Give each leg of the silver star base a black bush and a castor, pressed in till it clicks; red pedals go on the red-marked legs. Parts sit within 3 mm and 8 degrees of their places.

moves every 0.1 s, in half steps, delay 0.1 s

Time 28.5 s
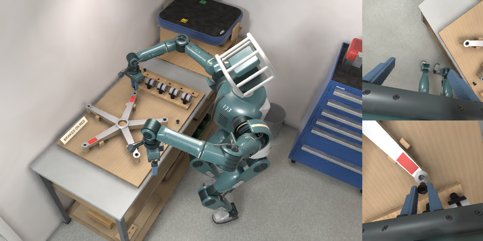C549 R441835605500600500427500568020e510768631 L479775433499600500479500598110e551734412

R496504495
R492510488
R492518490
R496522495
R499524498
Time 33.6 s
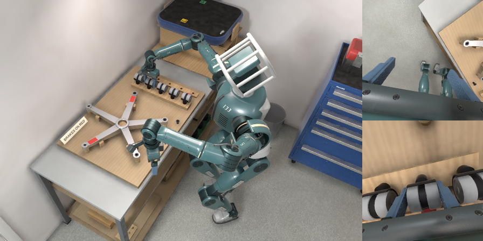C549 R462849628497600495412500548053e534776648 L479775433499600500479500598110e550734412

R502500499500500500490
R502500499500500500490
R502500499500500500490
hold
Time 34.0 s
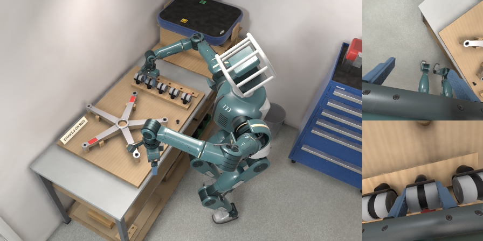C549 R462849628497600495412499548052e535776648 L479775433499600500479500598110e550734412

R500500500499500498500
hold
hold
hold
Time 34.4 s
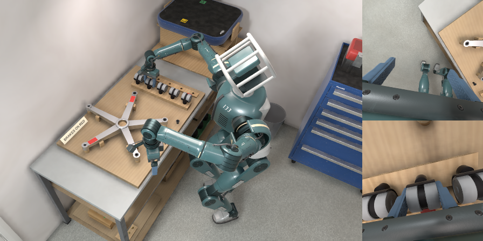C549 R462849628497600495412500548052e534776648 L479775433499600500479500598110e550734412

hold
R502500499
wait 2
R502484499
R502466499
R501444497500504500500
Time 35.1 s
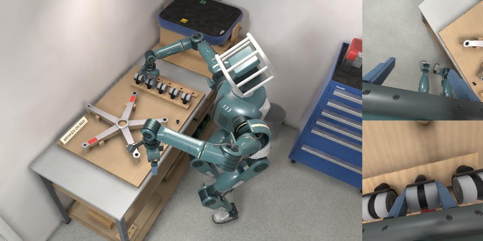C549 R462848628497600495412500548052e535776648 L479775433499600500479500598110e550734412

R498434494502508499500e502486499
R487430485501512497500e487480492
R474438473503514497500e470478485
R461456458503516497500e452478476
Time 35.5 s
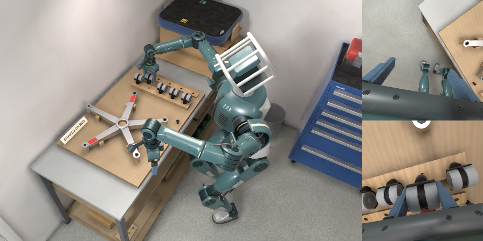C549 R461835626498600496415500553052e535773648 L479775433499600500479500598110e550734412

R449470447504516499500
R448486443504514499500
R451496446502514499500
R461500456501512497500
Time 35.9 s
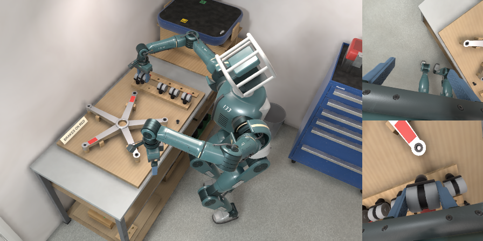C549 R452828616499600499421500562052e523768642 L479775433499600500479500598110e550734412

R467500464502510499500
R477500476500506500500
R486500483500504500500
R493498492
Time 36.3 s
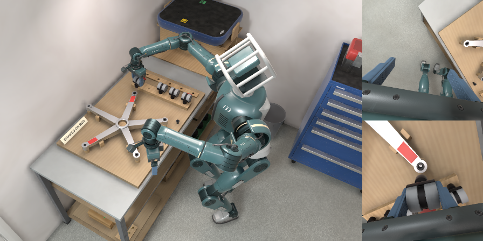C549 R445828609500600500426500567052e515767635 L479775433499600500479500598110e550734412

hold
hold
hold
R494502496
R491506490
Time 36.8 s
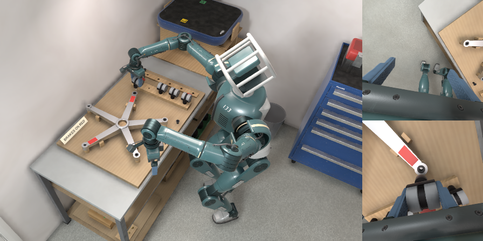C549 R444828608500600500427500568052e514766634 L479775433499600500479500598110e550734412

R490512489
R491514492
R494518496
R499520496
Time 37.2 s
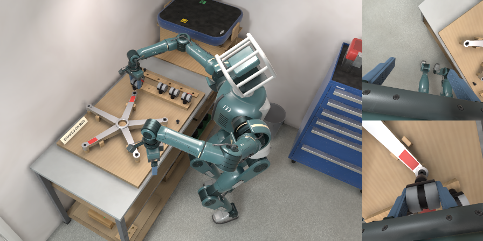C549 R442831606500600500427500568052e512767632 L479775433499600500479500598110e550734412

R500522500
R500520500
R500516500
R500512500
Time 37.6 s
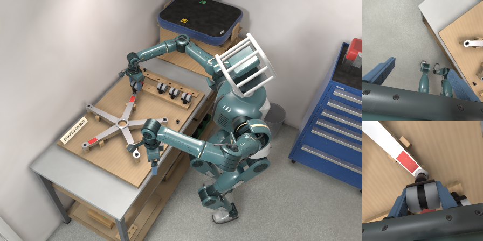C549 R442835605500600500427500568052e511768632 L479775433499600500479500598110e550734412

hold
R500502500
hold
hold
R500506500
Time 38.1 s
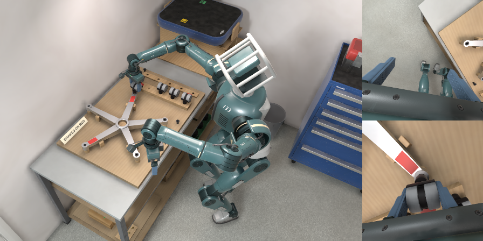C549 R442837605500600500427500568052e511769632 L479775433499600500479500598110e550734412

R502512499499500503500
R502518499500500506500
R503520501500500506500
R503524501497500505500
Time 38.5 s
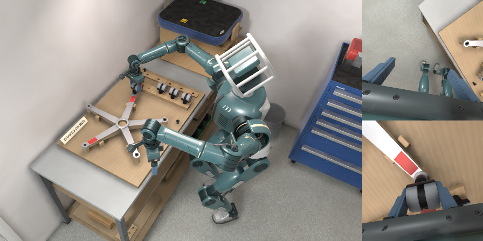C549 R442839605498600500427498568052e512770633 L479775433499600500479500598110e550734412

R501530502496500501500
R501536502494500496500
R501538502493500492500
R501538502493500492500
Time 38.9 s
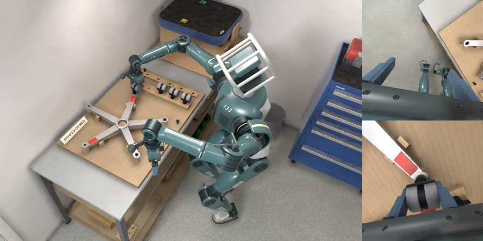C549 R442839606496600499427498568052e512770633 L480775433499600500479500598110e550734412

hold
hold
R501528502496500495500
R503518501
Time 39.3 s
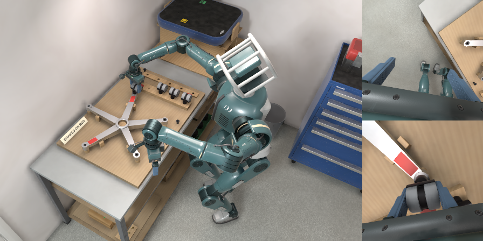C549 R442839605498600498427500568052e511770632 L480775432499600500479500598110e550734412

R503508501501500496500e497494497
R502500499503500497500e496488495
R502494499
R502490499
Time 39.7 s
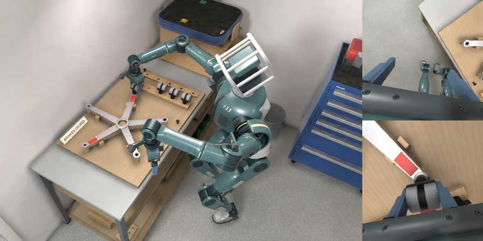C549 R442839605499600498427500568052e511769632 L479775433499600500479500598110e550734412

hold
hold
hold
hold
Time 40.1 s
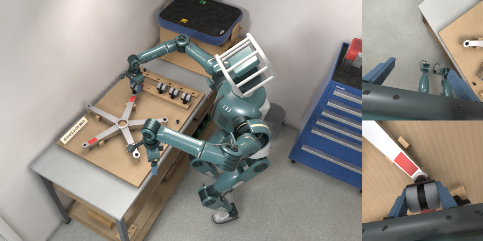C549 R442839605499600499427500568052e511769632 L479775433499600500479500598110e550734412

R503496501
R503500501
R503502501
R503502501503500497517
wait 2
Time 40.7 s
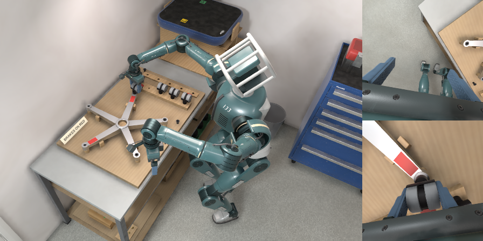C549 R442839605499600499427500568052e511769632 L479775433499600500479500598110e550734412

R500500500
R500498500
R500486500
R500470500
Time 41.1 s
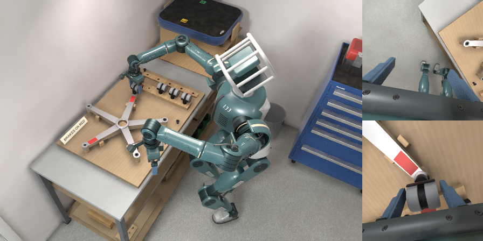C549 R442839606500600500427500568069e511769632 L479775433499600500479500598110e550734412

R500456500
R500448500
R501450504498502501500
R502458512497506503475
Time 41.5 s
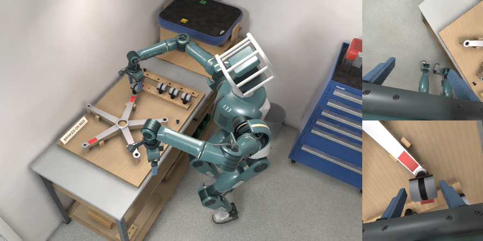C549 R442830606500600500427500568069e512767632 L479775433499600500479500598110e550734412

R504468532495512504500
R507476554494516506500
R508486575492520509500 L500500500
R510492589493524511500
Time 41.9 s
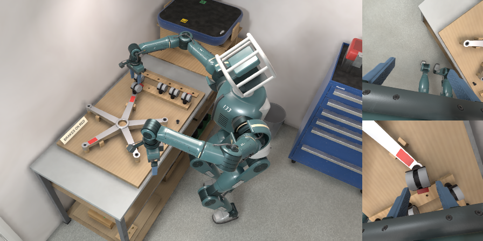C549 R443823612497600497433500574050e516766636 L479775433499600500479500598110e550734412

R511496599491526511500
R513498605491528511500
R512500608492528513500
R512500608494528514500
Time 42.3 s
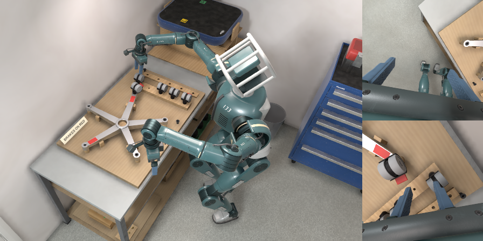C549 R445822632488599492447500585044e527769644 L479775433499600500479500598110e550734412

R512500608494528514500
R511502606494528514500
R511510597496528514500
R509522587498526513500
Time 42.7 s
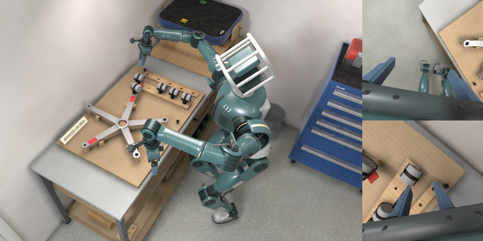C549 R448822655475596491466500594044e535773648 L479775433499600500479500598110e550734412

R506542572497524511500
R504558558497522511500
R502566539499520511500
R501564523499518511500
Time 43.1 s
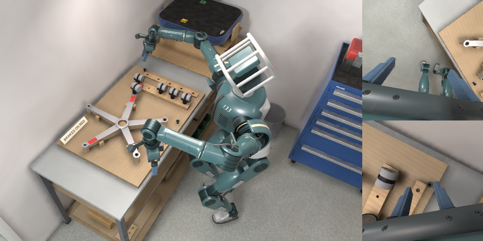C549 R449830670466594494483500599044e539775650 L479775433499600500479500598110e550734412

R499554511499514509500
R500544506500512506500
R499530503499508504500
R498520501501506504500
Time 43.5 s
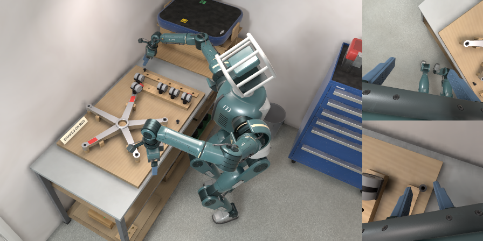C549 R449841674459591497494500600044e541777651 L479775433499600500479500598110e550734412

R498510501
hold
hold
hold
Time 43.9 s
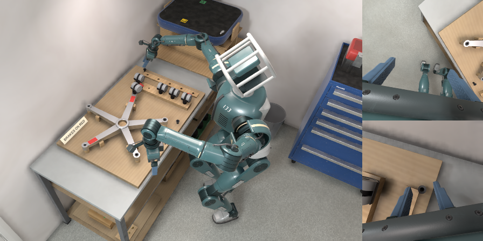C549 R449844674458591499497500600044e541777651 L479775433499600500479500598110e550734412

R500510494
R498522488
R499530490
R498532494498500501500
R501532497
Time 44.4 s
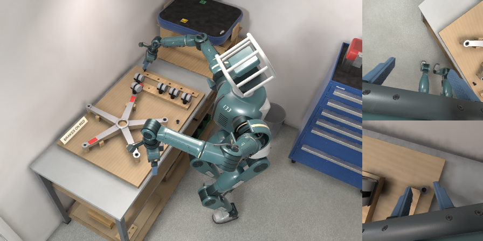C549 R449848672458591499496499600044e541777651 L479775433499600500479500598110e550734412

R500526500
R500518500
R499510498
R500506500
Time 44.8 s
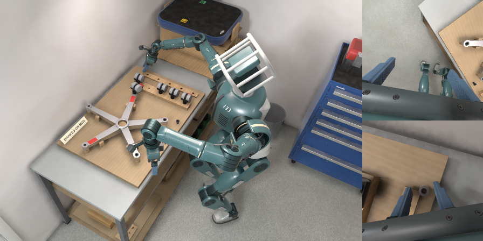C549 R449854672458591498496500600044e539778650 L479775433499600500479500598110e550734412

hold
hold
R500498500500500500460
R500498500500500500460
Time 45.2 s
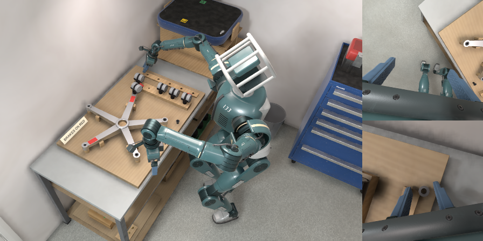C549 R449854672458591498496500600044e539778650 L479775433499600500479500598110e550734412

R500500500500500500461
hold
hold
hold
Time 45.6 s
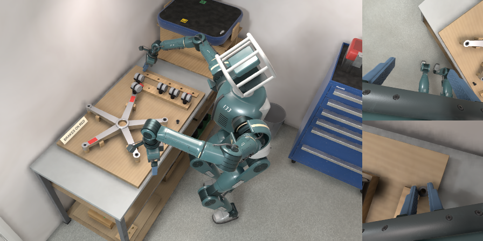C549 R449854672458591498496500600021e539778650 L479775433499600500479500598110e550734412

hold
hold
R500486500500502500500
R500470500500504500500
R499450503500508500500
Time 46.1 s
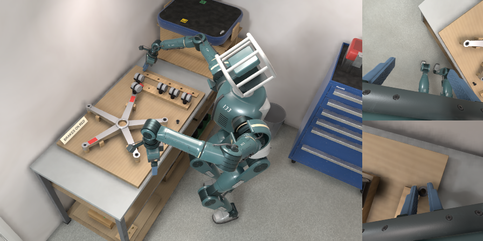C549 R449852672458591499497500600020e539778650 L479775433499600500479500598110e550734412

R499438503500512500500
R497432505499516498500
R496434506499516498500
R492444509500514500500
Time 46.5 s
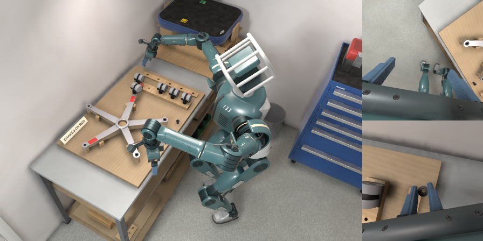C549 R448839673458591502507500600020e542777651 L479775433499600500479500598110e550734412

R491458511500512500500
R486476515500510500500
R481490519500508500500
R482498516500506500500
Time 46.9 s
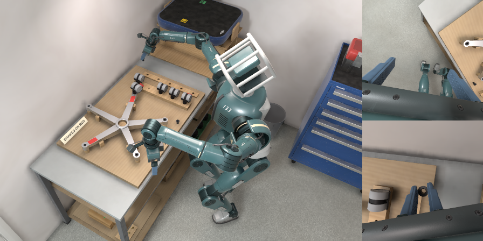C549 R446832675458591506515501599020e541776651 L479775433499600500479500598110e550734412

R487500513502504499500
R492500507
hold
hold
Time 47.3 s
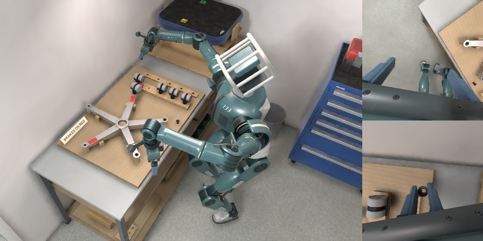C549 R443832678459591508517500598020e537776649 L479775433499600500479500598110e550734412

hold
B501501503
B503503514
B507507530
R499498498500500500500 B511510545
